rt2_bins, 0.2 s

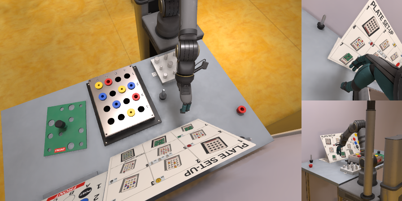R 532 -165 86, 0 0 -100, 93 -38 0, 46, tips 12 10 104, 18 68 105, 3 68 105. Base. Camera 684 -367 660, -35 14 -93, 39 92 -1

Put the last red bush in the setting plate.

0 144 163 126 128 128 145 110 128 128 128 128 128 128 128 128 128 128 128 128
